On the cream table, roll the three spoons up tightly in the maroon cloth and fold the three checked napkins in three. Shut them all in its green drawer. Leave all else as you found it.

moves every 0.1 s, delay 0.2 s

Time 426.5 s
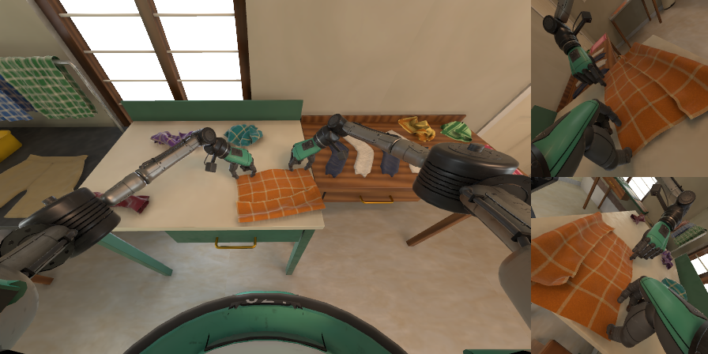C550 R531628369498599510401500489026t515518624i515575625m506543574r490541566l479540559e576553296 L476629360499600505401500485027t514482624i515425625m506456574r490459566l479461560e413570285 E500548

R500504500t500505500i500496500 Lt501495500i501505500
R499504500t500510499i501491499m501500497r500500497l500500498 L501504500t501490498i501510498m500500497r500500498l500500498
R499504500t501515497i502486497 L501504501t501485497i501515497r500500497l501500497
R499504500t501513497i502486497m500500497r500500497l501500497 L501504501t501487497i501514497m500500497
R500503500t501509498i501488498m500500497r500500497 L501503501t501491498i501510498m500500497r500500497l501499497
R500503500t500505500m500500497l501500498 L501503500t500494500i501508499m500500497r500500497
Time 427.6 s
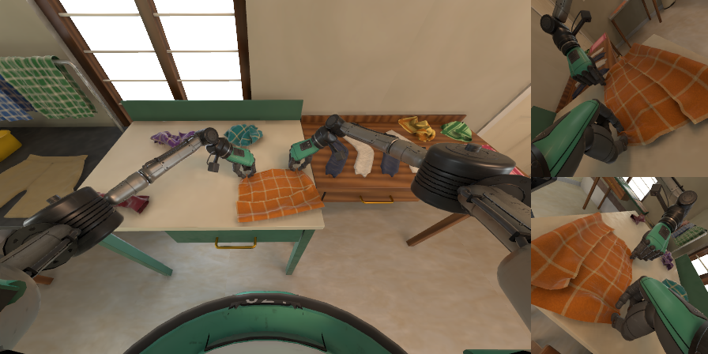C550 R529629369498599510401500488000t516537621i516559623m506543567r490541560l479540554e575553296 L478630360499600505401500485000t516463622i517442623m507456567r490459560l479461554e414570286 E500548

R498503500i500496500m500501498 L502504501i500504500m500499498r500499498
Rt500504499i500496499l500501499 L503504501t501495499i501505499r500499499l500499499
R497504500t501505499i501494499m500501499r499501499l500501499 Lt501494498i501506498m500499499r499499499l500499499
Rm500501499 L502505500t501493498i501506498
R497504500r499502499 L502505500r500499499
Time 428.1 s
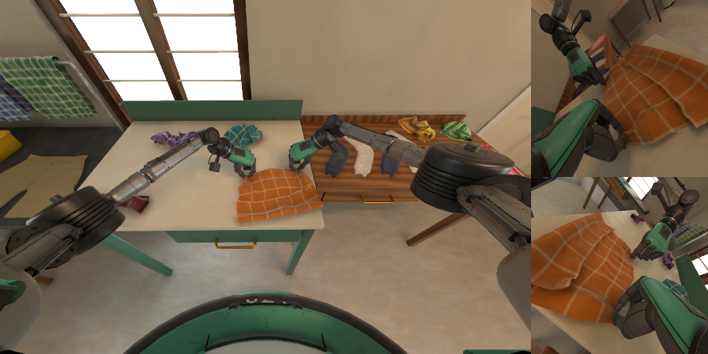C550 R529629369499599510401500489000t515539622i517554622m507544563r490541557l479541552e575553296 L478630361499600505401500485000t515462622i517447623m507456563r490458557l478459552e414570286 E500548

R497504500t501507498i501494498 L502504500
R497504500t501508498 L502504501t501492498i501506498
R497503500 L502504501
L502505501i501507498
R497504499i501493498 L502505500t501492498
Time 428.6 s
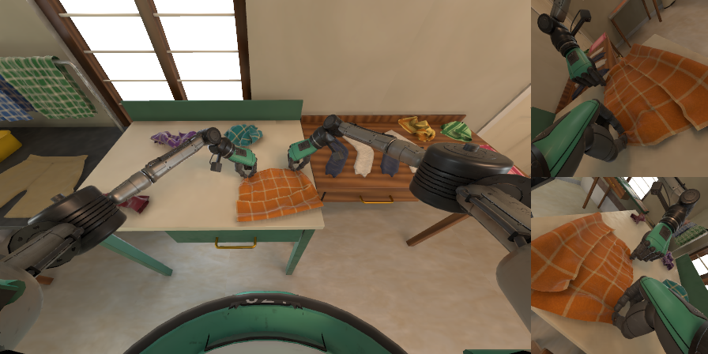C550 R528629369499599510401500489000t516539622i517553623m507545562r490543556l478542551e574553296 L479629361499600505401500485000t515462622i517447623m507455562r490457556l478458551e415570287 E500548

L502504500
R498504500 Lt501491497i501508497
Rt501509497i501493497 Lt501490497
hold
hold
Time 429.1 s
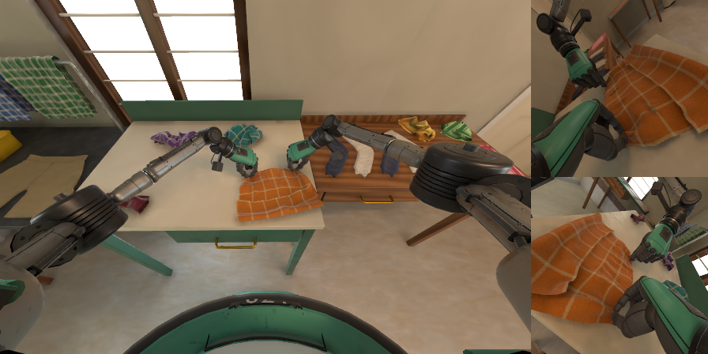C550 R527629369499599510401500489000t516539623i517553623m507545562r489543556l478542551e574553296 L480629361499600505401499485000t515462623i517447624m507455562r490457556l478458551e416570287 E500548

hold
R500499499501499500500 L501500498502500500500
R500495497502498500500 L501495496504500500500
R501490496i501492497 L500490495505500500500
R501487494503499501500 L500486493506500500500i502509497
R502485492505499501500t501507498i501494498 L501485491507500501500
R502485490507500501500t500502500i500498500 L502485489508500501500
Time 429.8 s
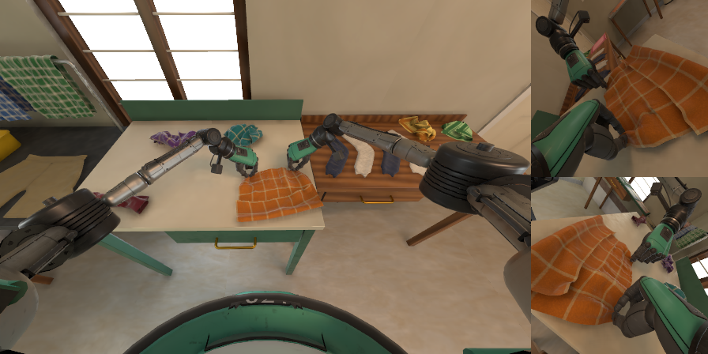C550 R527626367499599512401500487000t515539622i517553623m507545562r489543556l478542551e578552295 L480627359498599511401500485000t515461623i517447624m507455562r490457556l478458551e412570284 E500548

R503485488508500502500t500501500i500499500m500500501r500500501 L502485487509500501500i501510496
R503485485510500502500m500500502l500500501 L501485485511500502500t501489496
R503485483512500502500t500502500r500499501 L502486483512500502500
R503486481514500502500r500499501e532489478 L502487481512500502500
R503489479515500502500m500500501 L502489479513500502500
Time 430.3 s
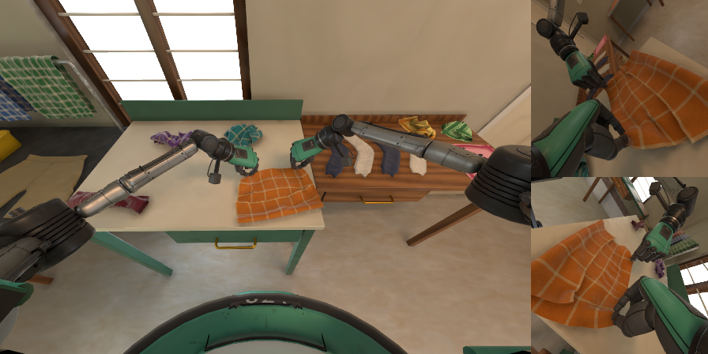C550 R528619362497596527401500486000t515539623i517554624m507545564r490543557l478542552e592549288 L481619354496596527401500485000t515462623i517447624m507455562r490457556l478458551e403570279 E500548

R503491478516499503500t500503499l501499501 L502490479515500502500
R503493476516499503500i500498500 L503493476517500503500
R504494475517500503500 L503494475517500503500
R504496474517500503500 L504496474517500503500
R504499474516500502500i501497499 L503499475516500502500
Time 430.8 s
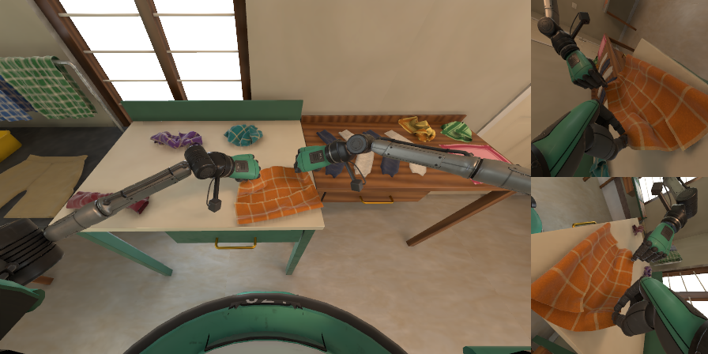C550 R529613352493585552401500486000t515540623i516554624m507545565r490542558l478541553e607545276 L482614344492586551401500485000t515462623i517447624m507455562r490457556l478458551e395571270 E500548

R503502475515500502500 L503502475515500502500
R503506476514499502500 L503505476515500503500
R502509477513499502500i500497499 L504508477514500503500
R502510478512499502500 L503510478512500502500
R502511479510500502500 L503510480510500501500
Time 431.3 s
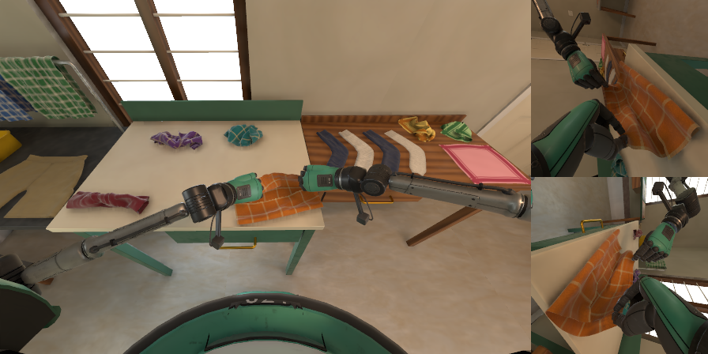C550 R531613340490568573401500486000t515540623i517554624m507545565r490542558l478541553e616544262 L484614332489568572401500485000t515462623i517447624m507455562r490457556l478458551e391576257 E500548

R503510481508500501500 L502510482508500501500
R503511483506500500500 L502510484506500501500
R503512485505500500500 L502510486505499501500e502506486
R502512487504500501500 L502511487504499501500e502505488
R502511488 L502511489503500501500e503505488
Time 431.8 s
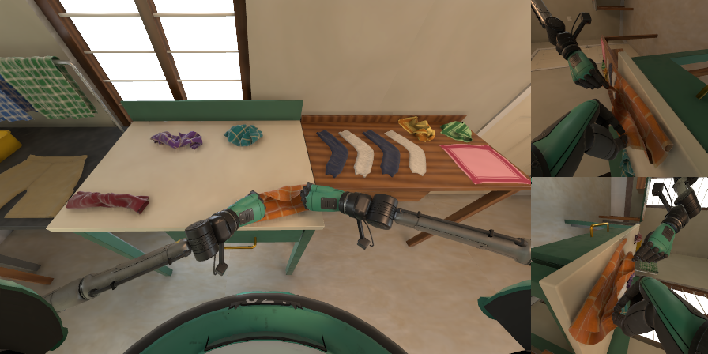C550 R532618331489556582401500486000t515540623i517553624m507545565r490542558l478541553e619553248 L485618323488557581401501485000t515462623i517447624m507455562r490457556l478458551e391581245 E500548

R502511490502500500500 L501511490
R502510491 L501509491
R501506494 L501506494
hold
hold
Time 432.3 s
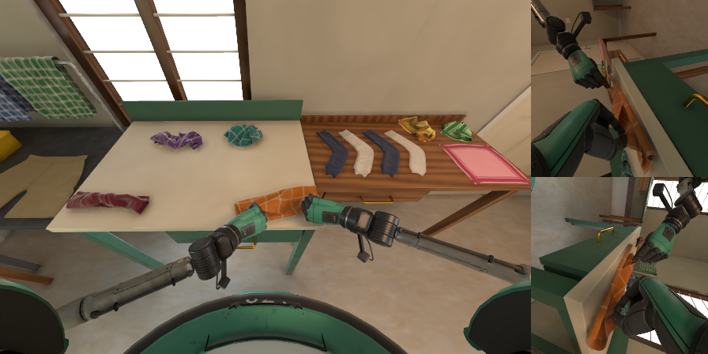C550 R533623326488553584401500486000t515540623i517553624m507545565r490542558l478541553e618559240 L486623318488554583401500485000t515462623i517447624m507455562r490457556l478458551e392583239 E500548

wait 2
R500500500
L499499500501500500500
Ri500498500m500499501r500500501 L499500500
R501500500t501502500
Rt501500500i500501500m500500502r500500502l501500502 L499501500t501493498i501505498m500500502r500501502l500501501
R501501499t500497501i499504500m500501504r500499505l501498503 Lt500501500i500498500m500501504r500502506l500501503
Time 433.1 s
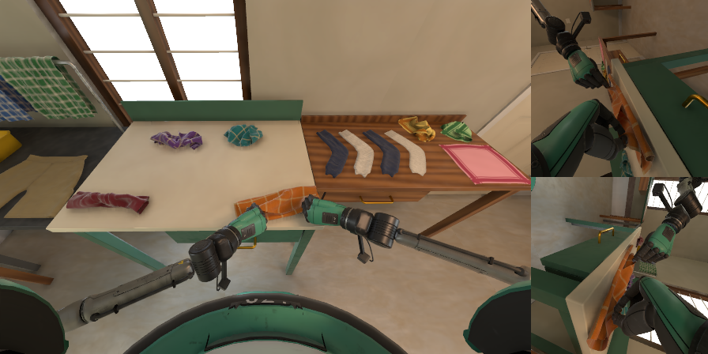C550 R533623325488553584401500486000t515540623i516554625m507545565r490542558l478541553e618559240 L486624317488553584401500485000t515462623i517447624m507455562r490457556l478458551e392584239 E500548

R501501499t500490501i499510501m500500504r500499503l500499505 L499500500t500508501i499489501m500501509l501503506
R502501499500501500500t500494501i499505501r500500502l500499504 L499500500t500507501i499492501m500501506l501502507
Rt500492500i499508500m499500502r500500502 L498501500501499501500t499511501i498489501r500500502
R501501499t500498500i500502500m499500502l500500502 Lt500504501i499496501m499500502r500500502
R501500499t500493500i500507500m500500502r500500502 Lt500508500i500492500r500500502
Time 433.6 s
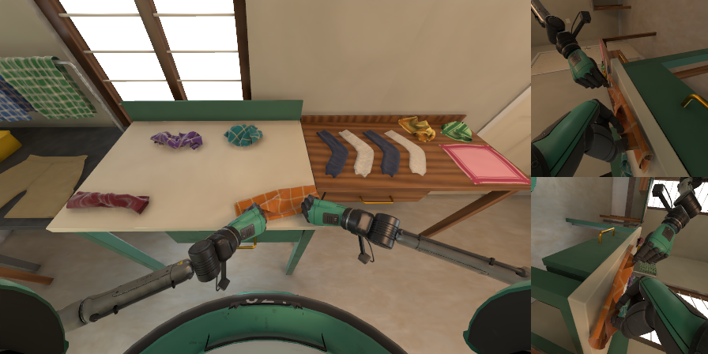C550 R534624325489553584401500486005t515533624i516561626m507544570r490541562l478539558e618559239 L485624317488553584401500485004t515467624i516439625m507456570r490459562l479461557e392583238 E500548

Rt500493500i500507500m500500502r500500502 L499500501i500495500m500500502r500500502
Rm500500502 Lm500500502r500500502
Rr500499501l501500500 Lm500500502
Rm500499501r500499501 Lr500501502
Rm500499501 Lm500500501
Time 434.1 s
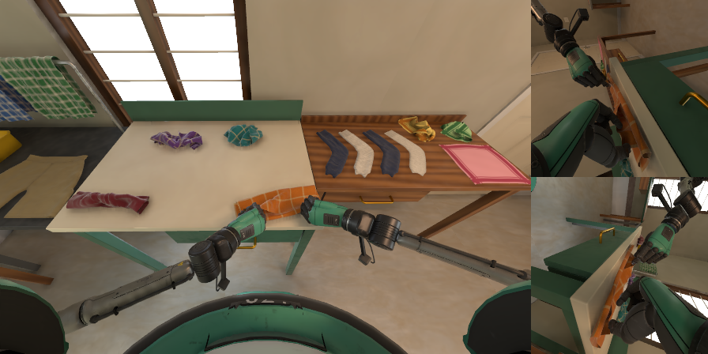C550 R534624325489553584401500487017t515525624i516569625m506544573r490541565l478539560e618559238 L485624318486552584401500484018t515476624i515431625m506457573r490459565l479461559e392584238 E500548

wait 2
R502497492497500500500t500497500i499503500 L498497491496501499500t500503500i500497500
R504494484493500499500 L496494483493501498500i500496500
R506490483491499499500t500496500i499504500 L496491482491500498500t500504500i500496500
R508488488490500499500i500503500 L496490488489499498500i500497500
R511486495489502499500t500497500i500503500 L494487496488498498500t500502500
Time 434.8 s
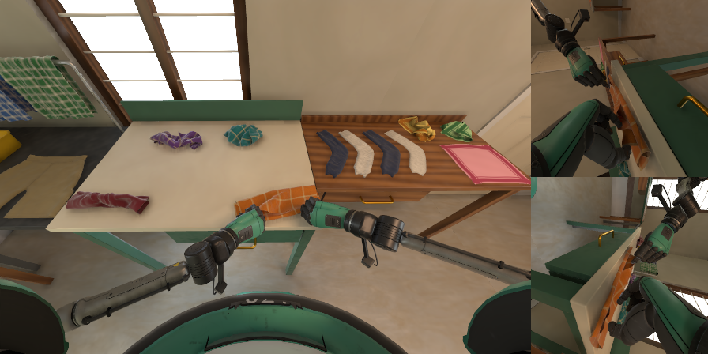C550 R535623322489557582401500487021t515522624i515572625m506543574r490540566l479539560e620556238 L484623314488556582401500485021t515479624i515428625m506457574r490460566l479461559e390582237 E500548

R511486498488505499500 L491485502488497497500t500502500i500498500
R511484500488508499500 L486484505488495497500
R510482500487511500500t500498500i500501500 L481482506488492497500t500502500
R510480503488514501500 L476480506488489497500
R510480505489516501500 L473480507489488497500
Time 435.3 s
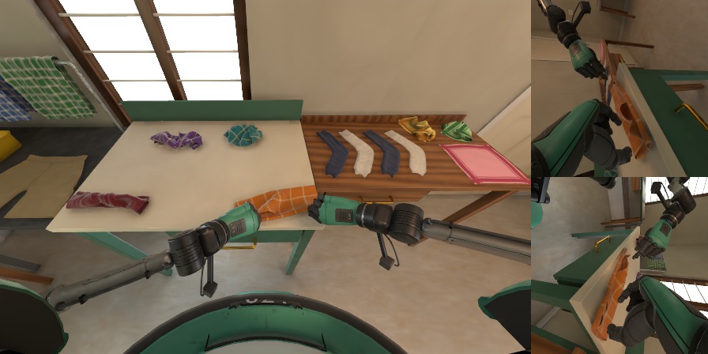C550 R540617318495571570400499493026t515518624i515576625m506543574r490540566l479539560e623542240 L480617311487572568402501481026t515482624i515424625m506457574r490460566l479461559e385575242 E500548

R508481507490518501500 L471481509490487497500
R507481508491518501500 L471482509491487497500
R506483508492517501500 L473483509493487498500
R505486507494515500500 L477485507495489498500
R503491505497509500500 L486491504497493499500
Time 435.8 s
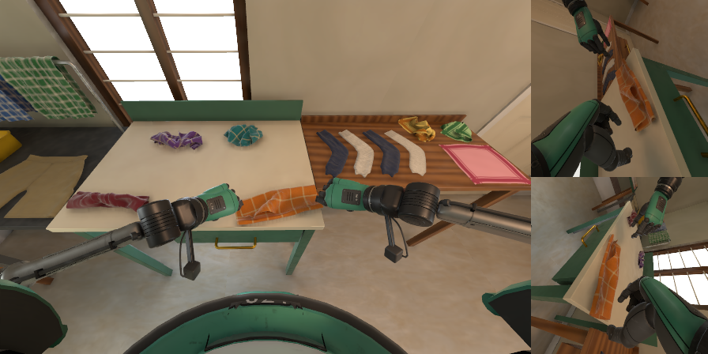C550 R545608320510584554402499521028t514517624i515576625m506543574r490540566l479539560e624537240 L466608315479584550408501460028t515483624i515424625m506457574r490460566l479461559e378564245 E500548

R501496502499504500500 L494496502
hold
hold
L506500498498496497500t500499500
L512501497496493494500t500494500i500505500m500500499r500499499
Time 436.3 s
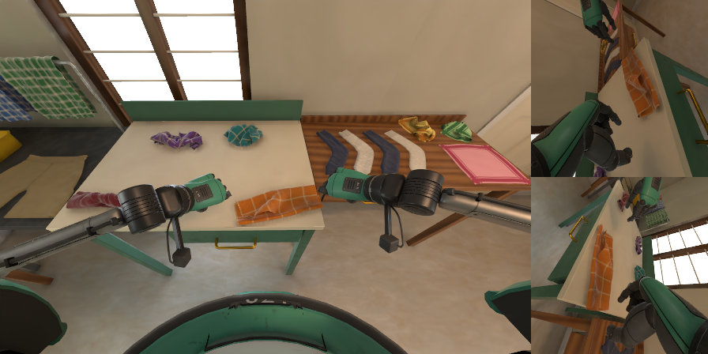C550 R547604321517587547406500535028t514517624i515576625m506543574r490540566l479539560e624538241 L460604317476587544413500451028t515483624i515424625m506457574r490460566l479461559e376559245 E500548

L517501496495491491500t500498500i499502500m500499500
L519503496495490490500t500497500i500503500m500499500
L520505495495488489500t501492499i501507499m500500498r500500498l500499499
L520507495495486489500t500496500i500504500m500500501r500500501l500500501
L519509496495485488500t500498500i500503500m500501500r500500501l500500501
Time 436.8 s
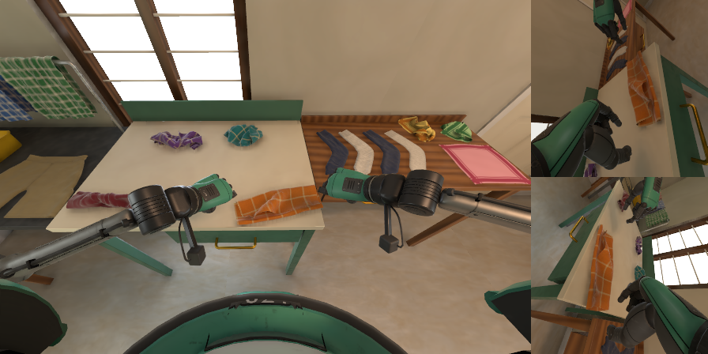C550 R547604321517587547406500535028t514517624i515576625m506543574r490540566l479539560e624538241 L466605315481591536420506441024t515480624i515426625m506456574r490459566l479461559e380567246 E500548

L518511496496485488500i499499501m500500502
L516514497497485488500i500501500
L514515497498484489500t500495500i500506499m500500499r500500498l500500498e517520489
L511516498498484490500t500497501i500504500m499500500r499500500l501500500
L509516499499485490500t500498500i500504500m500500499
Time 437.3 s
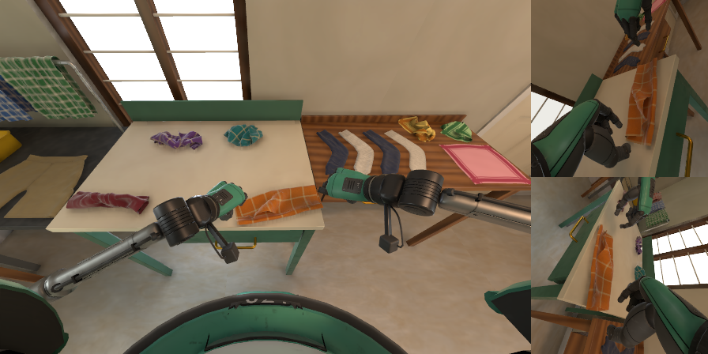C550 R547604321517587547406500535028t514517624i515576625m506543574r490540566l479539560e624538241 L475610312493597525440515422017t515476624i515430626m506457574r490459566l479461560e389580243 E500548

L507519501500486491500i500500501m500500501r500500501l500500501
L506520504501487492500t500497499i500503499
L505521506502488493500t501492498i501507498m500500499r500500498l500500498
L504520507502490494500t500501500i500502499m500499500r500501500l501500500
L502513505t500498500i500504500m500500499r500500499l500500499
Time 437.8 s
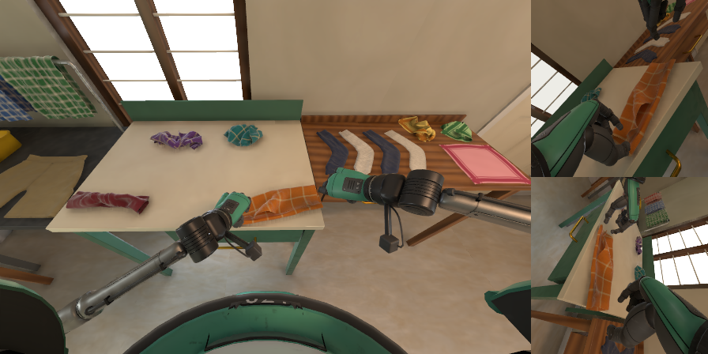C550 R547604321517587547406500535028t514517624i515576625m506543574r490540566l479539560e624538241 L480618312502597522463522410012t515473624i515434626m506457574r490459566l479461560e397588235 E500548

L500505502t500494499i501507498m500500497r500500497l500499498
Lt501489497i502512496r500500497l501500497
Lt499503501i499495501m500500502r500500502l500500501
Lt499507502m500500502r500500502l500500502
Lt499505502i498493503m500500503r500500503l500500503
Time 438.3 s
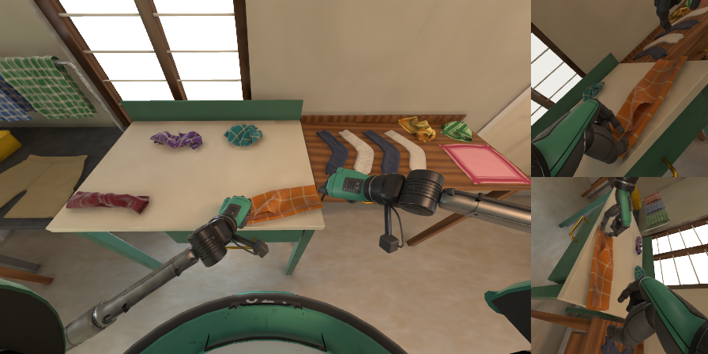C550 R547604321517587547406500535028t514517624i515576625m506543574r490540566l479539560e624538241 L482625314506597525475525407000t516464622i517445622m506457571r490460563l479461557e401591232 E500548

Lt500497501i500501501
Li500504500
Lt500495500i501505500
Lt500495500i501505500
Lt500495500i501504500
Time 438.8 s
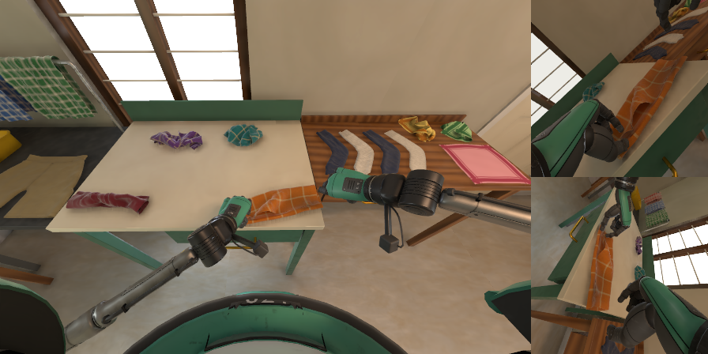C550 R547604321517587547406500535028t514517624i515576625m506543574r490540566l479539560e624538241 L482625314506597525474525407003t515466624i516440625m506457574r490460566l479461560e401591232 E500548

Lt500496500i500505500
Lt500495500i500505500
Lt500495500i501505500
Lt500494500i501506499
Lt500493499i501507498
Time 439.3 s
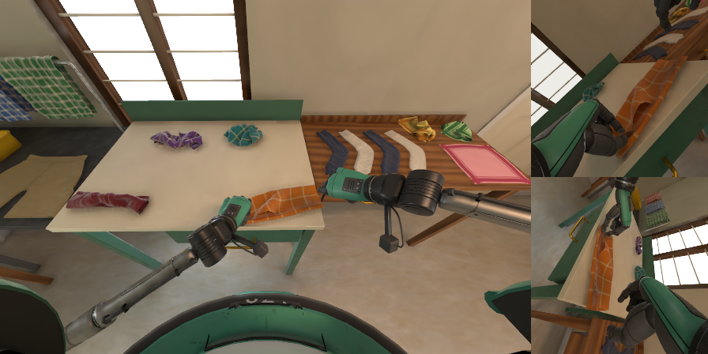C550 R547604321517587547406500535028t514517624i515576625m506543574r490540566l479539560e624538241 L481625314506597525474525407000t515460625i516446626m506457574r490460566l479461560e401591232 E500548

Lt500495499i500505499
Lt500491496i501509497m500500499r500500499l500500499
Lt501487495i502513496m500500497r500500497l501500497
Lt501485494i502514495
Lm500500497r500500497l501500497
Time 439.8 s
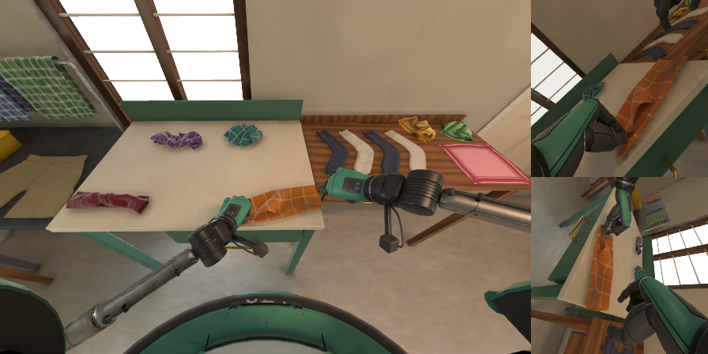C550 R547604321517587547406500535028t514517624i515576625m506543574r490540566l479539560e624538241 L481625314506597525474525407000t515460626i516448626m506457574r490460566l479461560e401591232 E500548

Lm500500497r500500497l501500497
Lm500500497r500500497
Lm500500497r500500497l500500498
Lm500500497r500500497l500500498
Lm500500497l500500498
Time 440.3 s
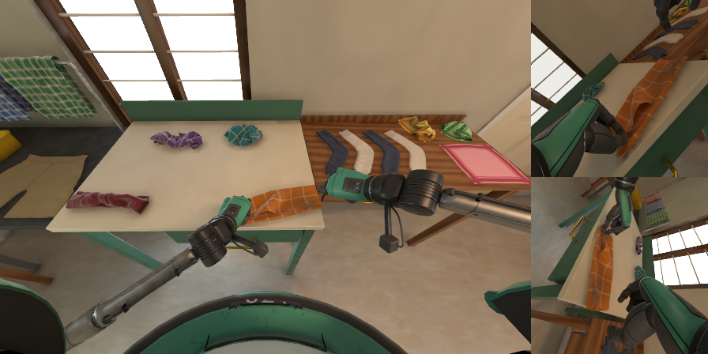C550 R547604321517587547406500535028t514517624i515576625m506543574r490540566l479539560e624538241 L481625314506597525474525407000t515460625i517449626m506457569r490460561l480461555e401591232 E500548

Lm500500497r500499498l500499498
L498499499502501499500m500500497
L496499498505502498500m500499498r499499499
L495499498507502498500r499499499l500499499
L495499497507503497500m500499499
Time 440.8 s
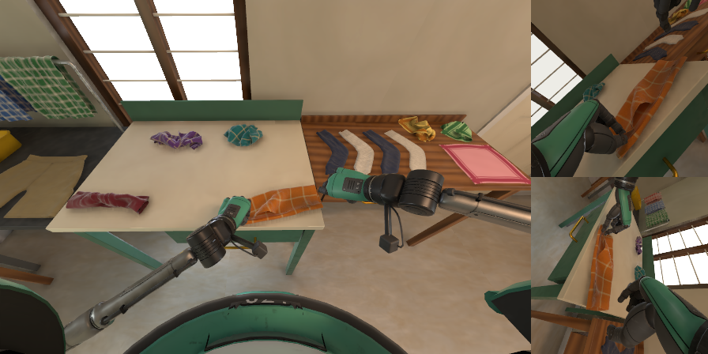C550 R547604321517587547406500535028t514517624i515576625m506543574r490540566l479539560e624538241 L481625314507596526474527407000t515460625i517449626m506456564r491460558l479460552e400590232 E500548

L494499496508504497500r500499499l500499499
L492500496509504497500r500499499l500499499
L492500496510504497500
L491501496510505496500r500498499
L491501495510505496500
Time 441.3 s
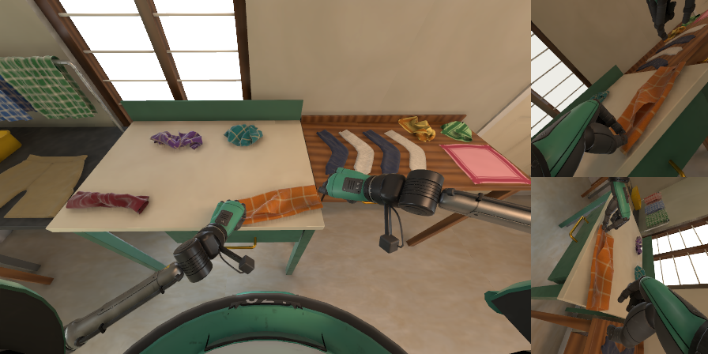C550 R547604321517587547406500535028t514517624i515576625m506543574r490540566l479539560e624538241 L478624313514591539470541414000t515460625i517449625m506455563r490458556l478458551e394586226 E500548

L491501495509505496500
L491502496509505496500e499493479
L492502497509504496500e505497476
L493501498509504496500
L493502497508504496500
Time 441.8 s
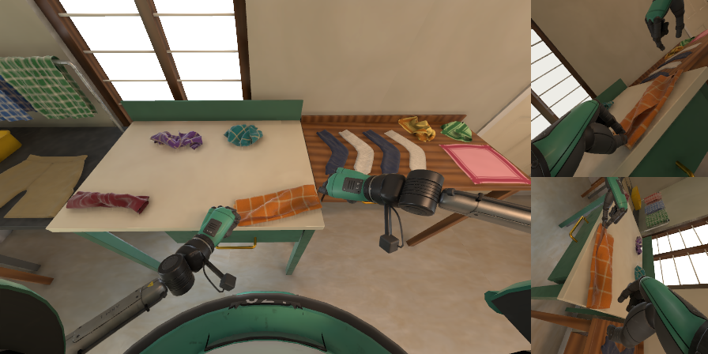C550 R547604321517587547406500535028t514517624i515576625m506543574r490540566l479539560e624538241 L474625312524582552466557425000t515460625i517449625m506455563r490457556l478458551e391580216 E500548

L495501498507504496500
L494503497505503498500
L495503498
L497503498
hold
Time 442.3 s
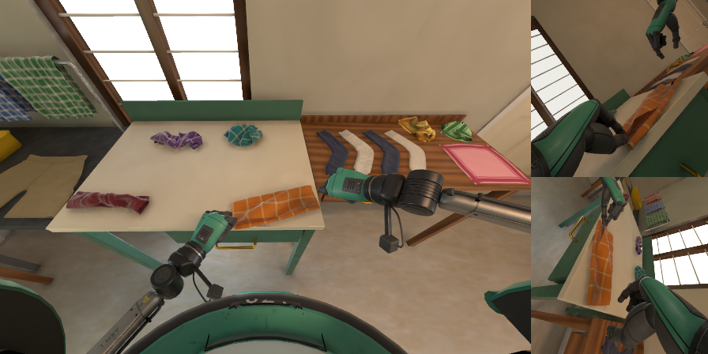C550 R547604321517587547406500535028t514517624i515576625m506543574r490540566l479539560e624538241 L471625311532574559465567434000t515460625i517449625m506455563r490457556l478458551e405584198 E500548

hold
hold
hold
hold
L501499501
L500499501
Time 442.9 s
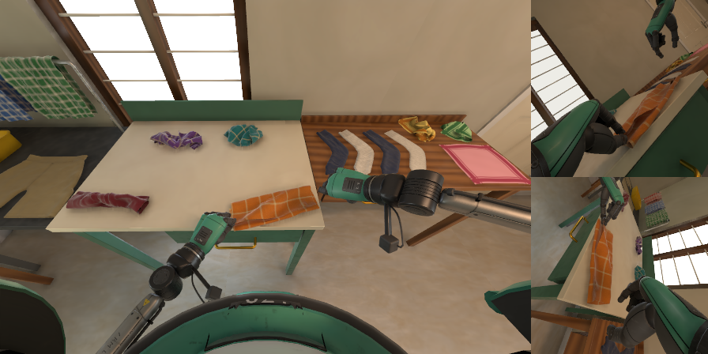C550 R547604321517587547406500535028t514517624i515576625m506543574r490540566l479539560e624538241 L471626310532574559465567434000t515460625i517449625m506455563r490457556l478458551e410585195 E500548

hold
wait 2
L500499499t501487495i502511496m500500501r500500501l500500501
L499498499t501492497i501506498m500501505r500501502
L498498498t500502499i499495500m500501509r500502505l501502505
L498498498t500498499i500497500m500499508r500503508l501503508
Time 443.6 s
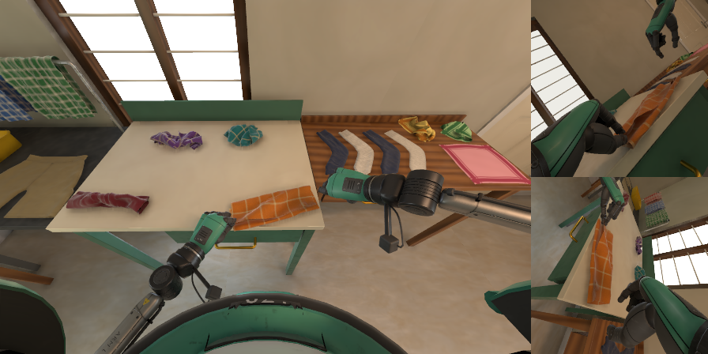C550 R547604321517587547406500535028t514517624i515576625m506543574r490540566l479539560e624538241 L471626310532574559465567434000t515460625i517449625m506455563r490457556l478458551e409584195 E500548

L499498498t500503499i499491500m500500506
L499498499t501508499i498483499m500500504r500501505
Lt501511499i498482498
Lt500507500i499491500
Li500500501
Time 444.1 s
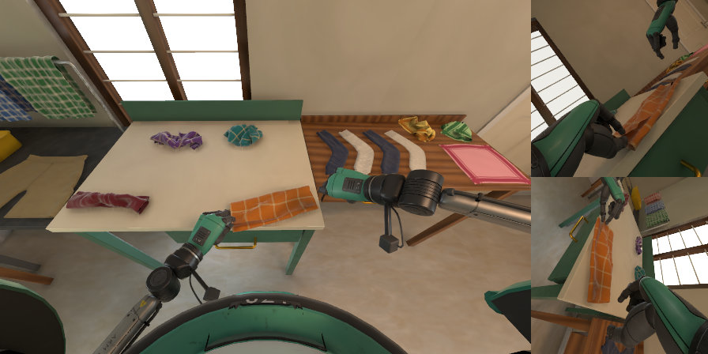C550 R547604321517587547406500535028t514517624i515576625m506543574r490540566l479539560e624538241 L470625310532574559465567434000t515464624i516443625m506456573r490460565l479461559e409583194 E500548

hold
hold
hold
R498499505498502500500 L495496498498501501500t500501500i500499500
R497497510497503501500 L489492496495502502500
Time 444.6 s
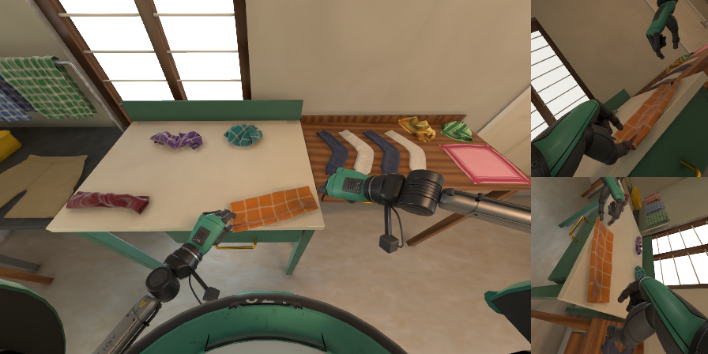C550 R547604321517587547406500535028t514517624i515576625m506543574r490540566l479539560e624538241 L470625310532574559465567434010t515471624i515435626m507456575r490460566l479461559e409583194 E500548

R495496514496505502500 L484489497493503504500t500503500i500497500
R494496517496506503500e496507515 L484488500491503506500
R493495519496506503500e495508518 L487483505490503508500t500503500i499497500
R493494521497505504500e493511518 L489480511488503511500
R490494520497505505500 L490479516487502512500t500503500i499497500
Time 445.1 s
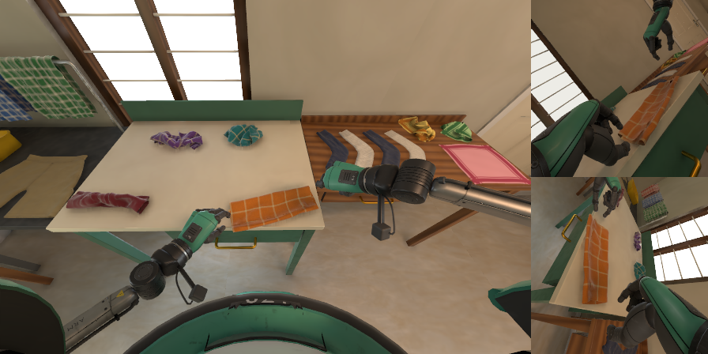C550 R545603326518589541409500541028t514517624i515576625m506543574r490540566l479539560e623541246 L465621308530580551460559430014t515474624i515433625m507456575r490460566l479461559e383569212 E500548

R488494520497505505500 L489478520487502513500i500497500
R487493522498506505500 L490478523488502512500t500503500i500497500
R485494523497506505500 L490478526490502510500
R484494525498506505500 L490479529493502507500t500502500i500498500
R484494527498506505500 L488481531496503505500
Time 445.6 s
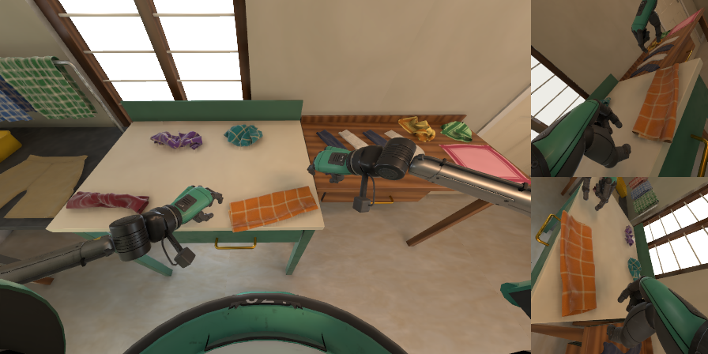C550 R540601336514593535413495549028t514517624i515576625m506543574r490540566l479539560e618548255 L459611316513594533448534422019t515477624i515429626m507456575r490460566l479461559e371550237 E500548

R484494528498507506500t500501500 L485483533498503503500
R483494528498507506500 L484484534499503502500
R483495527498507506500i500499500 L484485535500502502500t500501500i500499500
R483495528499507505500 L483487537500502502500
R483495528499507505500t500502500i500498500 L483488538500502502500t500502500
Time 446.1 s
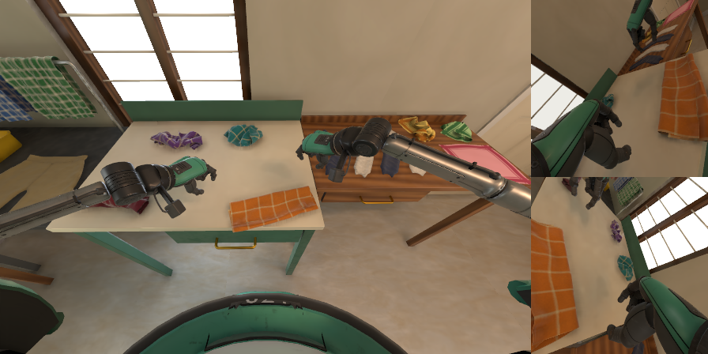C550 R532598348509595529419490558028t514517624i515576625m506543574r490540566l479539560e610555267 L452603330506597525442524422022t515479624i515427626m507456575r490460566l479461559e372549245 E500548

R483496527499506505500t500501500i500499500e481504520 L483489539
R483496525499506505500i500498500 L483490539500501501500
R484496524499506505500i500499500 L483492538501501501500
R485496523500505505500 L485494536501501501500i500499500
R486497521500505504500 L486496534501501501500
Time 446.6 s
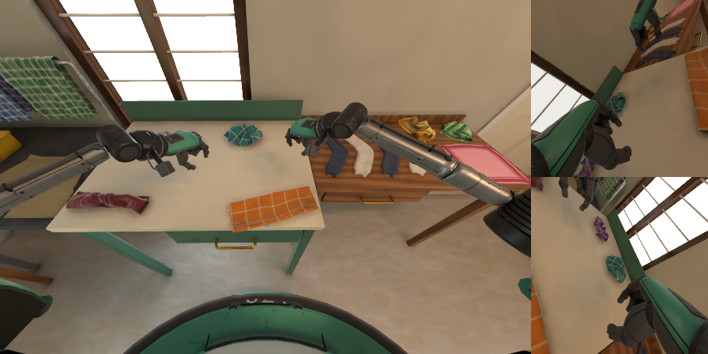C550 R524596362504597525428485567026t515519624i515575625m506543574r490540566l479539560e600558278 L444597349504597524439522424024t514480624i515426626m507456575r490460566l479461559e375553254 E500548

R487497519500504504500 L487496532500501501500
R488497518500504503500 L487497530
R491498514501503503500 L490498524
R495499507 L495499513
hold
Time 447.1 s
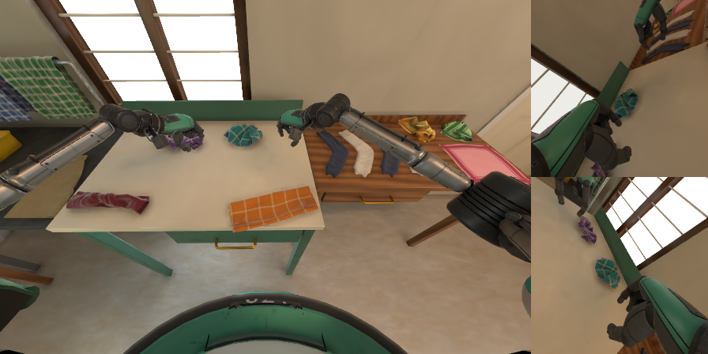C550 R516594375498597524436481574025t515519624i515574625m506543574r490540566l479539560e590560285 L436594368503597524437521425025t514481624i515426626m506456575r490460566l479461559e382557264 E500548

hold
hold
hold
L499501500
hold
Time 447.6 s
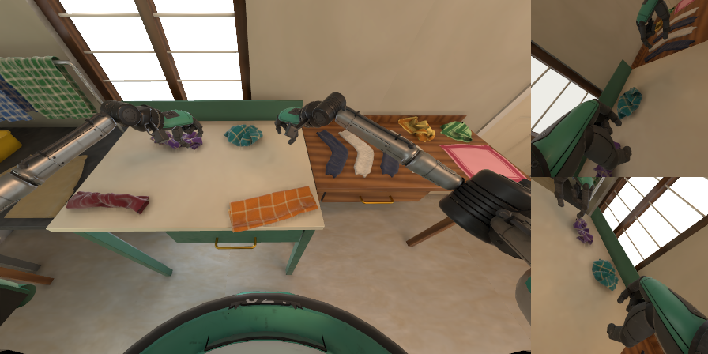C550 R514594376497597525437479575025t515519624i515574625m506543574r490540566l479539560e589560286 L435594372503597524437521425025t514481624i515426626m506456575r490460566l479461559e383557267 E500548

L499500500
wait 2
R500500500 L500500500
hold
B502506500
B505518500
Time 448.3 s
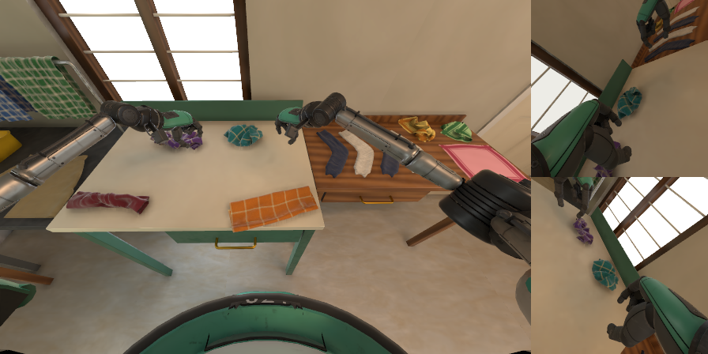C550 R514594376497597525437479575025t515519624i515574625m506543574r490540566l479539560e589560286 L434594372503597525437521425025t514481624i515426626m506456575r490460566l479461559e383557267 E500548

B509533500
B512546500
B515555501
B517560501
B517560500
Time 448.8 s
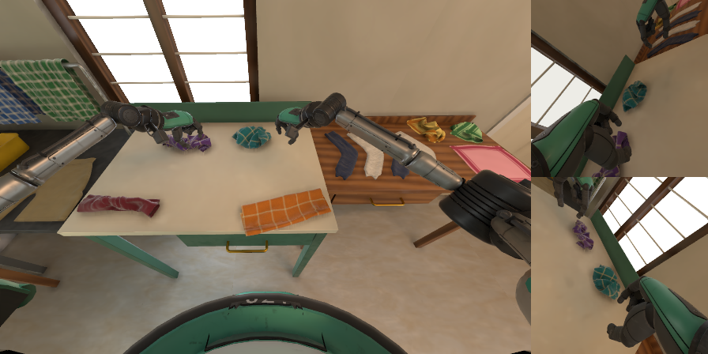C550 R514594377497597525437479575025t515519624i515574625m506543574r490540566l479539560e591560285 L434594372502597525437521425025t514481624i515426626m506456575r490460566l479461559e385557266 E500548

B515556500
B513547500
B510535500
B506520500
B504508500
